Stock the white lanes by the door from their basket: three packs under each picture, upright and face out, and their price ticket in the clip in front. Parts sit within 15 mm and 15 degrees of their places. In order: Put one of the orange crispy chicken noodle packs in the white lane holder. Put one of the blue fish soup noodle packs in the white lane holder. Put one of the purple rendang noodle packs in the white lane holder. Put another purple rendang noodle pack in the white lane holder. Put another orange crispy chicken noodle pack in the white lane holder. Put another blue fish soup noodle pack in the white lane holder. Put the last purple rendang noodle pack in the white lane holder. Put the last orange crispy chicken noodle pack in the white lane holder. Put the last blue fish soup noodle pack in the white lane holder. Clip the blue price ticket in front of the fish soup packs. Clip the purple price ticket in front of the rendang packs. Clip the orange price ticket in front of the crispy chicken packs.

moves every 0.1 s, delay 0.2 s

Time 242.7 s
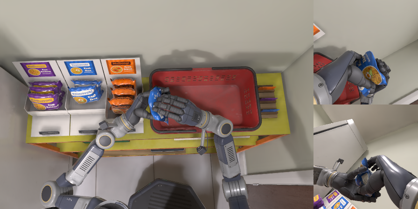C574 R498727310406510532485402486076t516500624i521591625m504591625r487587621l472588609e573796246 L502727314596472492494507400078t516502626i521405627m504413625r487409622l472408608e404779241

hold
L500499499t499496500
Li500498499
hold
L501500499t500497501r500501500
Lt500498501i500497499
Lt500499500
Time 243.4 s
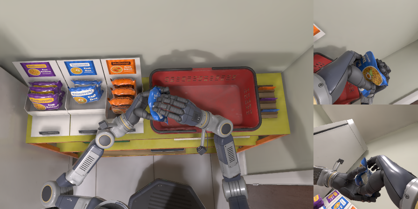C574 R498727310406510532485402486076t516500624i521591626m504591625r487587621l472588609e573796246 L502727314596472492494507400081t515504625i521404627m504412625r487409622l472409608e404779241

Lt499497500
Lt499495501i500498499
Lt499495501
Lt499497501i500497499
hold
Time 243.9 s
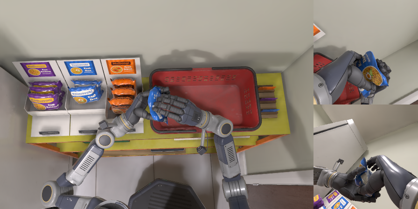C574 R498727310406510532485402486076t516500624i521591626m504591625r487587621l472588609e573796246 L502728314596472492494507400082t516505625i521404627m504412625r487409622l472409609e404779241

hold
Lt499495501
Lt499494501i500498499
Lt499493501i500499499m500501500
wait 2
Lt499497500i500497499
Lt499498500m500499500
Lt499499500i500496499
Lt499499500
Lt499499500m500499500
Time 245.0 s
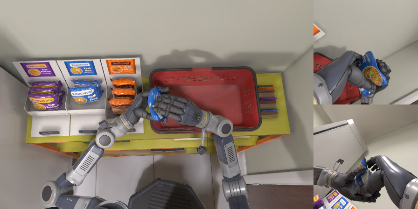C574 R498727310406510532485402486076t516500624i521591626m504591625r487587621l472588609e573796246 L502728314596472492494507400080t516504625i521405627m504412625r487410622l472409608e404779241

Lt499499500i500497499
hold
Lt500499501
hold
hold
Lt499493501i500500499m500501500
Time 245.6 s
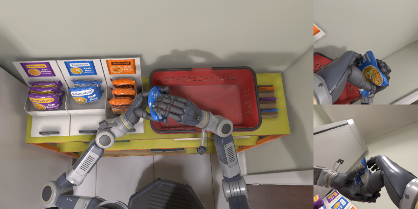C574 R498727310406510532485402486076t516500624i521591626m504591625r487587621l472588609e573796246 L502728314596472492494507400085t515507624i521402627m504411625r487409622l472409608e404779241

Lt499488502i500502500m500502500
Lt499485502i500504500m500503500
Lt500489501
Lt499493501i500499499m500501500
Lt499498500i500496499m500499500
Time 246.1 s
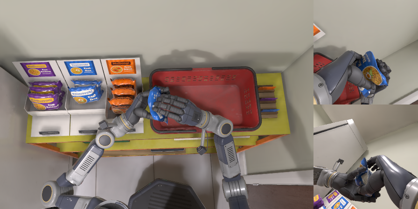C574 R498727310406510532485402486076t516500624i521591626m504591625r487587621l472588609e573796246 L502728314596472492494507400078t516502626i521406627m504413625r487410622l472409608e404779241

Lt499500500r500501500
Lt499501500i500496498m500498500
Lt499500500
Lt499500500i500496499
hold
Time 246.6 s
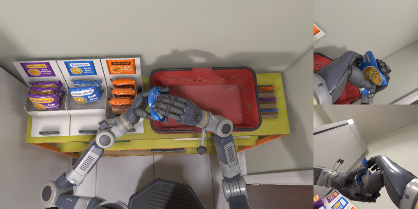C574 R498727310406510532485402486076t516500624i521591626m504591625r487587621l472588609e573796246 L502728314596472492494507400079t516503625i521405627m504413625r487410622l472409608e404779241

Lt499497500i500497499
hold
Li500500499
hold
Lt499498501i500497499
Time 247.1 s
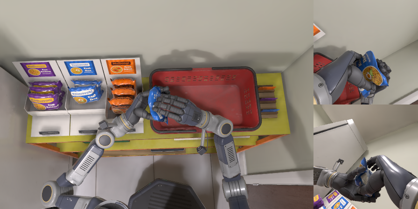C574 R498727310406510532485402486076t516500624i521591626m504591625r487587621l472588609e573796246 L502728314596472492494507400082t516505625i521403627m504412625r487410622l472409609e404779241

Lt499499500
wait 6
R502499499
Rt499500500i500503500m500503500r500503501l500504499 Lt500498501
R503499498t499491499i500511499m500511499r500514500l500512496
R503499498t499484496i500518496m500519497r500522498l500519491
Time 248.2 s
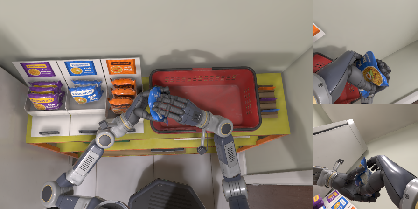C574 R498727310406510532485402486076t516500624i521591626m504591625r487587621l472588609e573796246 L502728314596472492494507400084t516506624i521403627m504412625r487410622l472409609e404779241

R503499497t499484496i500517496m500517497r500520497l500516492
R504499497t500489496r500513497 Lt500495501i500498499
R507499496t500496498i500504498l500505496 Lt500494501
R511499495l499504497 L499499499501500501500i500498499
R518498493 L493501502506500506500
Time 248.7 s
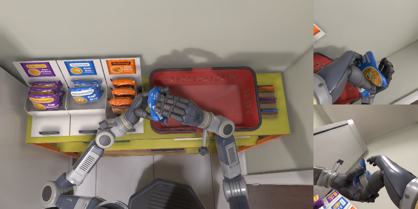C574 R499727309406510532485402486096t515482620i521612622m504611623r487611619l472607601e574797245 L502728314596472492494507400083t515506625i521404627m504412625r487410622l472409609e404779241

R525497490 L487502504511499511500t500497501
R533498488499500498500 L484503505513499513500t500498500
R538500487498499495500l499504497 L484503505514499513500t500499500
R531504490496499490500e525495498 L484503505514499513500t500497500e499498503
R521508493494498485500 L484503505514499514500
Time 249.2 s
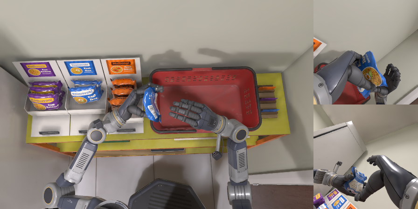C574 R512726305406512532483402487096t515482620i521612621m504612622r487612619l472607600e578798242 L496730316599489490492522403081t515505625i521405627m504412625r487410622l472409609e405781240

R516512494493498483500 L484503505514499514500t500497501
R515515492492498482500 L484503505514499513500t500499500i500496498
R515519488492499482500 L484503505514499513500
R515522485493499483500 L485503504514499514500
R515526482493498483500 L485504504513499514500e495491504
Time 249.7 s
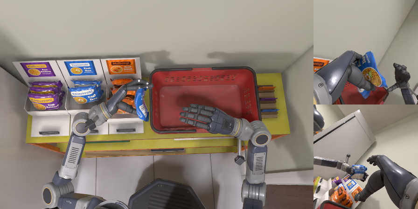C574 R523734301413542526456410498096t515482620i521612621m504612622r487612619l472609599e591794243 L487733320598517493486544411083t515506624i521405627m504412625r487410622l472409609e404780241

R515529478493498482500 L485504504513499513500e495491503
R515533475493498482500 L484503504514499513500t500498501e497492504
R515536472493498483500 L485503504514499513500i500495498e497493504
R514539471493498483500 L485504504514499514500e497492504
R512541471493498484500 L485504504514499514500i500496498e497492503
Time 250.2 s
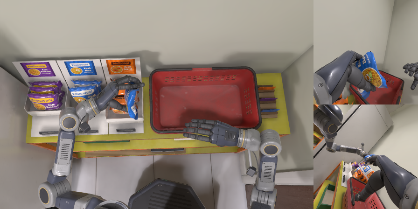C574 R532751289431571516429430507096t515482620i521612621m504612622r487612619l472609599e600793238 L477736323591542502474560424084t514507624i521405627m504412625r487410622l472409609e402776243

R509544473495499487500 L485504504514499513500t501495501i500498499e497493503
R506547476496499491500 L485504504513499513500t501494501
R504549480498499495500 L485504504513499514500i500498499
R502551482 L485504504514499514500
R500552484 L485504504514499513500t500497501
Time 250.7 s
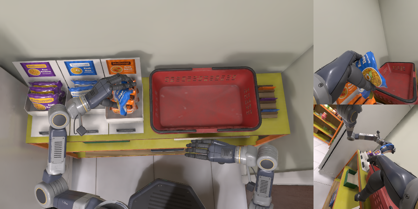C574 R538776275449586507415449512096t515482620i521612621m504612622r487612619l472609599e598801224 L469740326577561517458569441082t515505625i521405627m504412625r487410622l472409609e401773244

R499552485l500501499 L486504503514499513500t500498500i500496498
R499552486 L486505503514499513500t500499500e497496497
R500552486 L485505503513499514500t500498500
R499552486l499503498 L485505503513499514500
R499553486 L486505502514499513500t500498501
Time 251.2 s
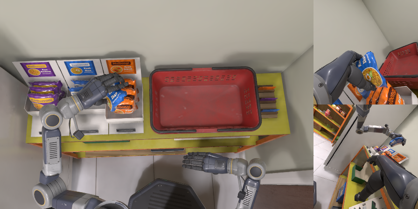C574 R538805267450586507415449511096t515482620i521612621m504612622r487612619l472608600e574811202 L459743330560572536441569458083t515506624i521405627m504412625r487410622l472409609e400771243

R500553486 L486506502514499513500
R500548487l501500500 L486506502514499514500
R500529491l501499501 L486505501514499514500t500496501e499501493
R500510496 L486505500514499513500t500493501i500498499m500501500
L486506500513499513500t500491501i500499499
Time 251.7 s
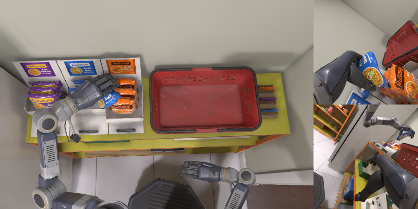C574 R537833260450586507415449512096t515482620i521612621m504612622r487612619l472611598e553810192 L450747332540573556425561474084t515507624i521405627m504412625r487410622l472409609e400772241

R501499500 L486506500513499514500
L486506500514499514500t500495501i500498499
L486507500514499513500t500498501i500496499
L486507500513499513500t500499500m500499500e503508490
L486506499513499514500t500499500i500496498e503507490
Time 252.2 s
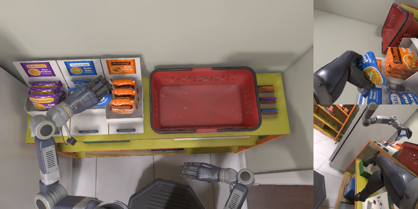C574 R537834260450586507414450511096t515482620i521612621m504612622r487612619l472610598e551810191 L441750334521563574412545487079t515503625i521406627m504412625r487410622l472409609e400775237

L486507499514499514500e505510490
L487507499514499513500t499499500
L488508499514499513500
L488509499514499513500
L490510499513499514500t500499500
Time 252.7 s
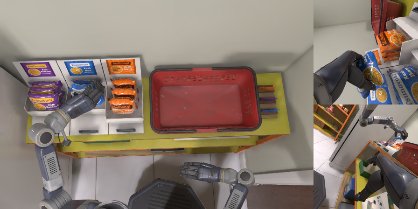C574 R537834260450586507414450511096t515482620i521612621m504612622r487612619l472610598e551810191 L433754335505545589403524494082t515505624i521404627m504412625r487410622l472409609e403781231

L491511499513499513500i500496498
L490517500510500509500
L489524501505500506500
L491531501e521519498
L496535501
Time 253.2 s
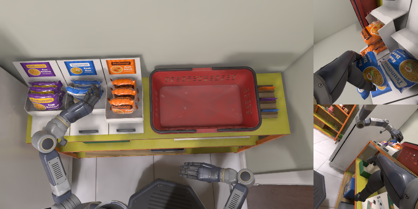C574 R537834260450586507414450511096t515482620i521612621m504612622r487612619l472610598e551810191 L426761335497525597400504496084t516507624i521404627m504412625r487410622l472409609e411791227

L500535500500500500500e527520500
L501532499e526517499
L502524498
L501516497
L500513496
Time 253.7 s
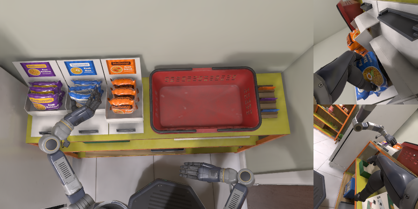C574 R537834260450586507414450511096t515482620i521612621m504612622r487612619l472610598e552810191 L424780336496524597400502496084t516507624i521404627m504412625r487410622l472409609e424801226

L501512496
L501508497e509505501
Le505503502
L501501499
hold
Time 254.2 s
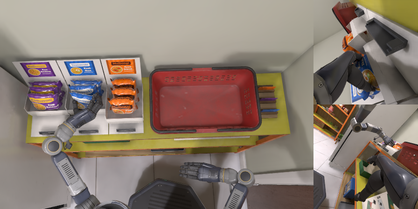C574 R537834260450586507414450511096t515482620i521612621m504612622r487612619l472610598e551810191 L424785335496524597400502495085t513507624i520404627m504411625r487410622l472409609e430804225

hold
hold
hold
R500500500
hold
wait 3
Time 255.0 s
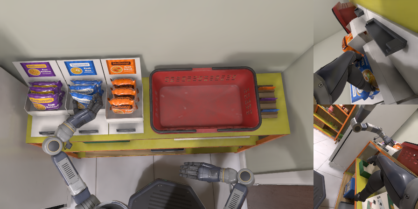C574 R537834260450586507414450511096t515482620i521612621m504612622r487612619l472610598e552810191 L424785335496524597400502495085t513507624i520404627m504411625r487410622l472409609e430804225

hold
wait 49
L500500499t502498501m500499500
L500500500t502504499i501490496m500491498r500492498l500493497
L500500501t500514495i501478490m500477494r501481496l499480489
L500500501t502521490i500476488m500473492r500469490l499473482
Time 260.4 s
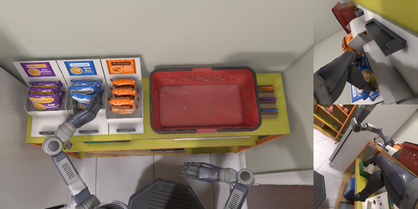C574 R537834260450586507414450511096t515482620i521612621m504612622r487612619l472610598e552810191 L424786335496524597400502495086t513508624i520403627m504411625r487410622l472409609e430804225

L500500501t500520489i500481489m500475490l500479484
Lt499512491i500488491m500485493r500485493l500489491
L503498501t499504496i500491492r500494496l500496496
L503496501t500501499i501491492l499496496
L503493501t501501499i500490492
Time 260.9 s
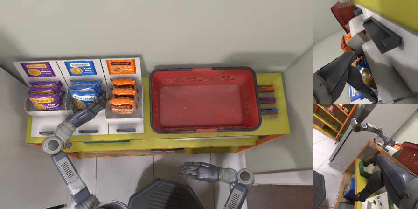C574 R537834260450586507414450511096t515482620i521612621m504612622r487612619l472610598e552810191 L424786336496525597400502495096t514530613i521383618m504378615r487378612l472383593e429804226

L503490501i499489492
L504486500i498488492
L505482498i498488493
L501477493i500499500
L500472490i500504504
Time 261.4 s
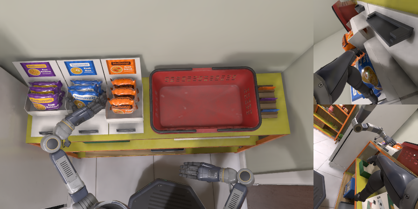C574 R537834260450586507414450511096t515482620i521612621m504612622r487612619l472610598e552810191 L424783337496525597400502496096t515531612i521374609m504376614r487375610l471380589e427802227

L500466489i500506505e485491500
L502461489e481488501
L509461489e483488502
L514466489
L511479493
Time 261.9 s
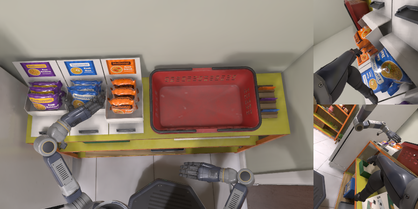C574 R537834260450586507414450511096t515482620i521612621m504612622r487612619l472610598e552810191 L425767333496525597400502495096t515531611i521376612m504376614r487375610l471380589e420798228

hold
hold
hold
hold
B501499500
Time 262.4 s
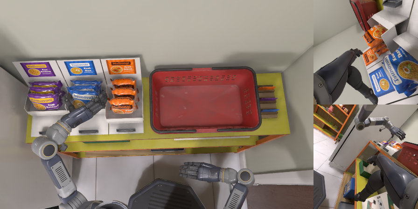C574 R537834260450586507414450511096t515482620i521612621m504612622r487612619l472610598e552810191 L428758330496525597400502495096t515531611i521376612m504376614r487375610l471380589e417795228

B505493500
L501499499 B513481500
R503500500 B521467500
B527458500
B529455500
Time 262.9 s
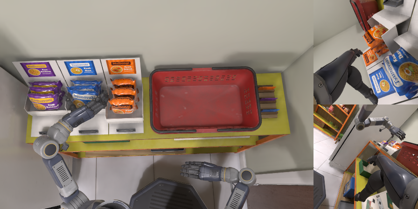C574 R540833261451587507414450511096t515482620i521612621m504612622r487612619l472610598e556810193 L431758331496524597400503495096t515531611i521376612m504376614r487375610l471380589e421795230

B527459500
B522467500
B514479500
hold
hold
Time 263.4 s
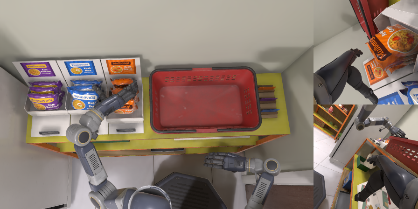C574 R566834272450586507415449511096t515482620i521612621m504612622r487612619l472610598e580810202 L458758342496525597400502495096t515531611i521376612m504376614r487375610l471380589e445795240

hold
hold
hold
hold
hold
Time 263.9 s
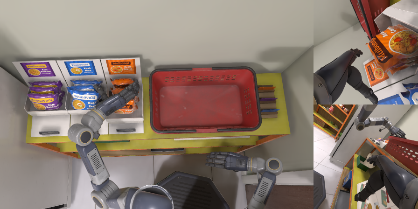C574 R566833272450587507414450511096t515482620i521612621m504612622r487612619l472610598e582810203 L458758342496524597400503495096t515531611i521376612m504376614r487375610l471380589e447795240

hold
L503499499499499499500r500501501l500501501
L520498499493497497500t500493505i500509507m500509507r500509507l501508508
L538497500487495494500t500489507i500512508m500511508r500512509l501511510
L546496500485493493500i500513508m500512508r500513508l501511509
